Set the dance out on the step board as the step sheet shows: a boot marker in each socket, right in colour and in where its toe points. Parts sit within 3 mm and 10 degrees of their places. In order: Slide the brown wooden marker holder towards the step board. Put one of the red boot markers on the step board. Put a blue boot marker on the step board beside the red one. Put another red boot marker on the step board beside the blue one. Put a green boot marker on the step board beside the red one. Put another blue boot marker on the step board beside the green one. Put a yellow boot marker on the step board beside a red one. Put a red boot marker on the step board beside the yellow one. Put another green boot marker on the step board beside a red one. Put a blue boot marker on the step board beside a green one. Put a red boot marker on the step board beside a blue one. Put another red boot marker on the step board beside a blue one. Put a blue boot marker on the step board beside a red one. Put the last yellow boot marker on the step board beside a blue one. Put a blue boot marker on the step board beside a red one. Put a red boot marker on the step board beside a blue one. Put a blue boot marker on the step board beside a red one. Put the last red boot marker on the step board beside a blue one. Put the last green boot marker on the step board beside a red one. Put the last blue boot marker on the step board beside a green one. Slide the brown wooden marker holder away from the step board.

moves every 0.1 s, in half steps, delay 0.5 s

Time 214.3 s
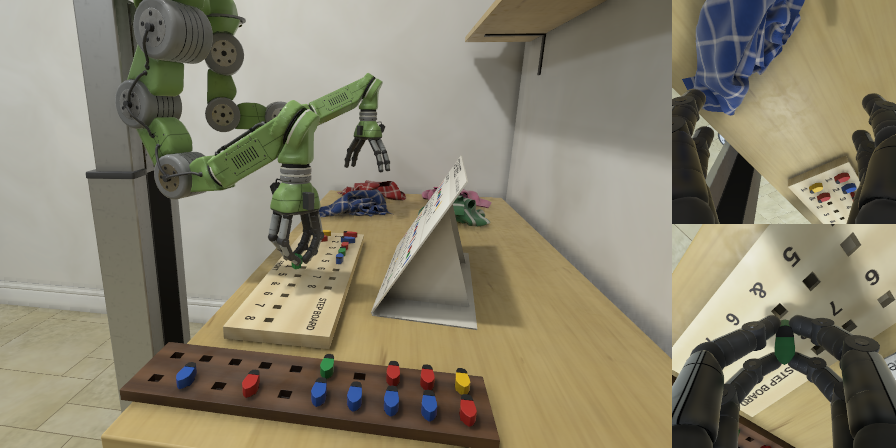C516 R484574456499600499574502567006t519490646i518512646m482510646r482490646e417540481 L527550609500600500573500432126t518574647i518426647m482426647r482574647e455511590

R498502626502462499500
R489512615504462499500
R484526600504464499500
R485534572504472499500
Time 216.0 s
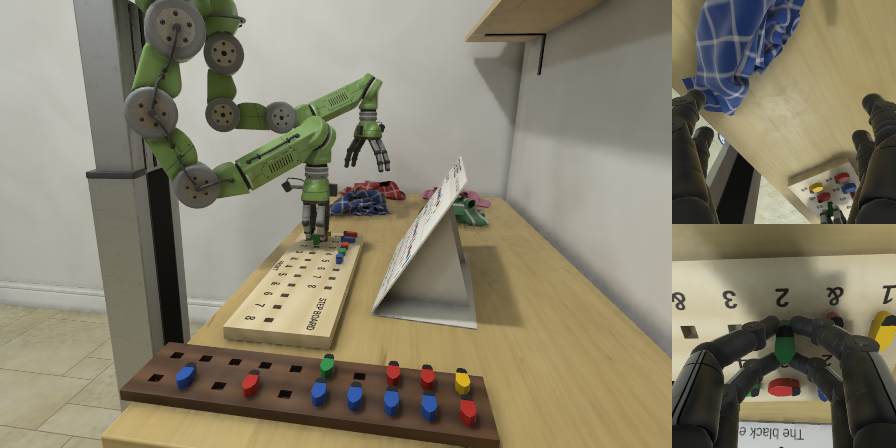C516 R488583512500600500516500599006t519490646i518512646m482510646r482490646e421545483 L527550609500600500573499432126t518574647i518426647m482426647r482574647e455511590

R500510500e497498499
R500510500
R497510499
R497506499
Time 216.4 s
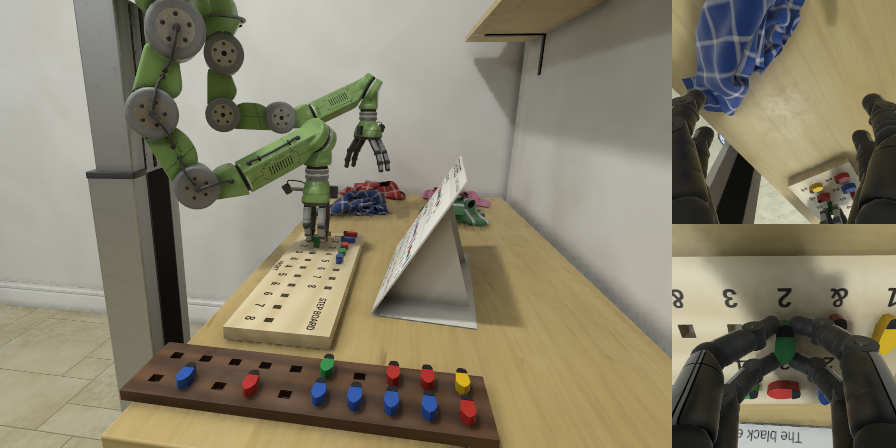C516 R488584512500600500514500599006t519490646i518512646m482510646r482490646e421546483 L527550609500600500573499432126t518574647i518426647m482426647r482574647e455511590

hold
R500502500
hold
R497502499
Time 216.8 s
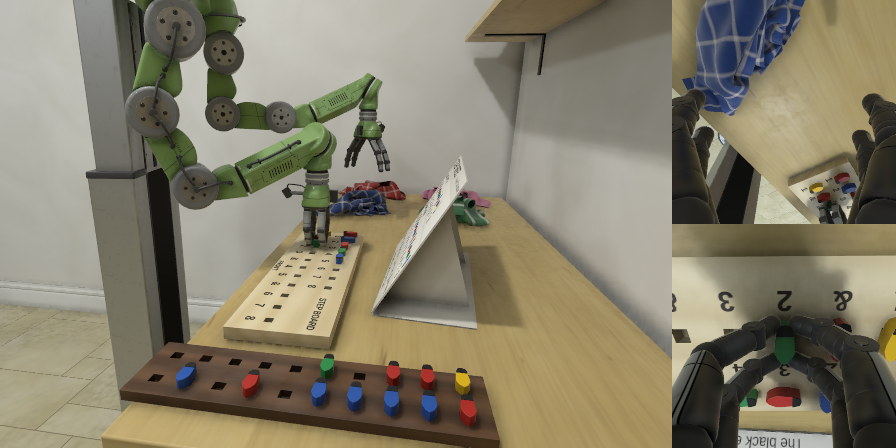C516 R488587512500600500514500599006t519490646i518512646m482510646r482490646e420546482 L527550609500600500573499432126t518574647i518426647m482426647r482574647e455511590

Rt499506498i501491497m501492497r501508497
R497500499t500501500i500499500m500499500r500501500
Rt500499500i500501500m500501500r500499500
Rt500499500i500501500m500501500r500499500
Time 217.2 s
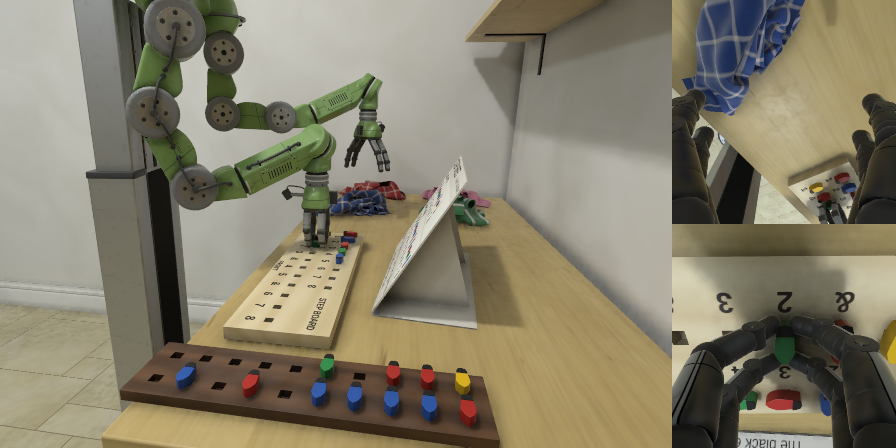C516 R489587512500600500514500599005t519490646i518512646m482510646r482490646e420546482 L527550609500600500573499432126t518574647i518426647m482426647r482574647e455511590

Rt500498499i500502499m500502499r500498499
Rt500497500i500502500m500502500r500498500
R500494500t500496500i500504500m500504500r500496500
R500482500t500496500i500503500m500503500r500497500
R498472492500502500500t500497500i500501500m500502500
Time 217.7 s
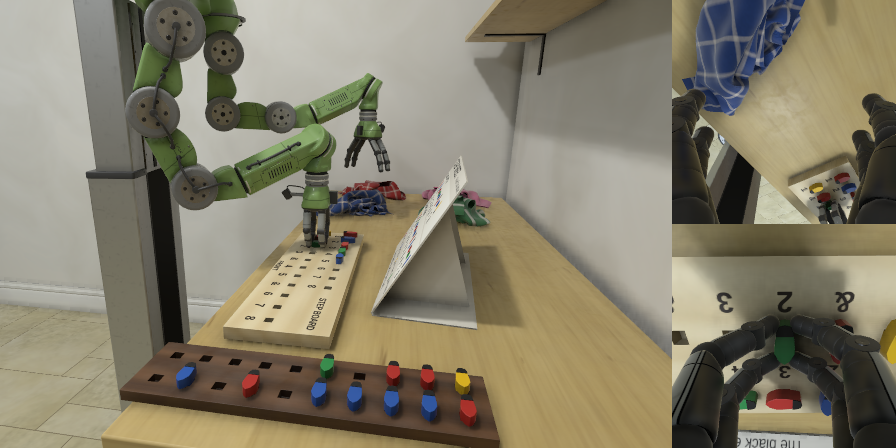C516 R488587512500600500514500599008t519489647i518513647m482511646r482489646e420546482 L527550609500600500573499432126t518574647i518426647m482426647r482574647e455511590

R500466479500508500500m500501500r500498500
R500468460500516500500
R500476435498526501500m500501500
R499486412498534501500
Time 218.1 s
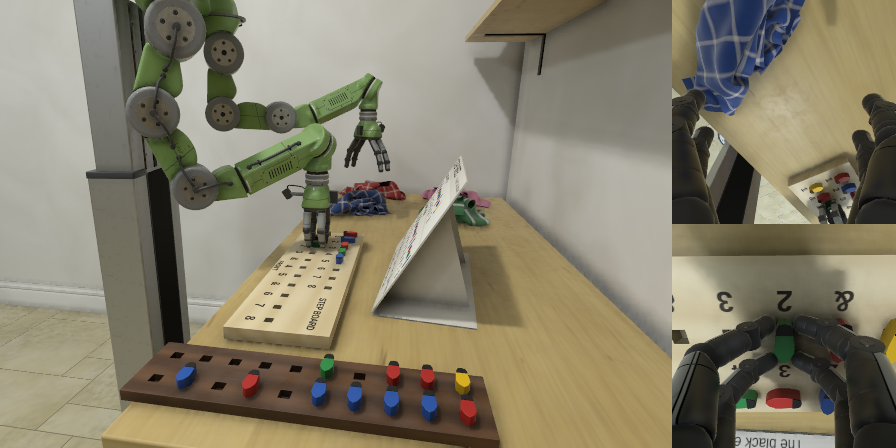C516 R489586512500600500514500599015t519485646i518517646m482515646r482485646e420546482 L527550609500600500573499432126t518574647i518426647m482426647r482574647e455511590

R495494392500536500500
R489498382500536500500
R484500379498536501500
R479500383498534501500
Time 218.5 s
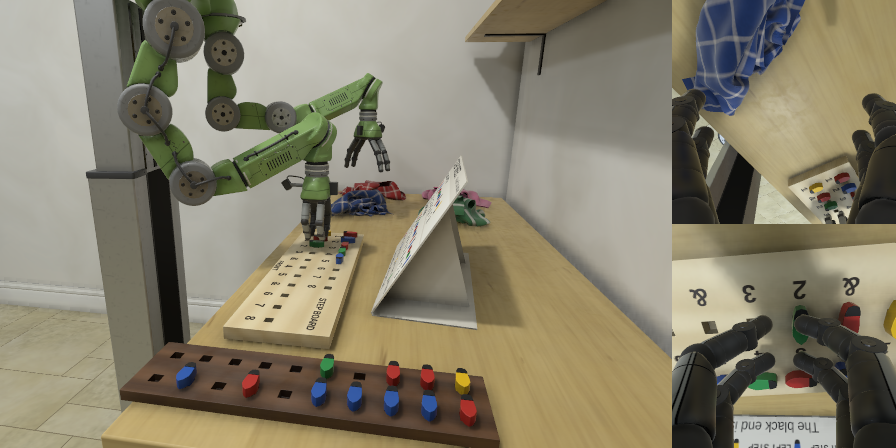C516 R489579503500600500526500597018t519483646i518517646m482516646r482483646e419543482 L527550609500600500573499432126t518574647i518426647m482426647r482574647e455511590

R475500382498534501500
R469500384496536501500
R465500385496536501500
R463500384496536501500
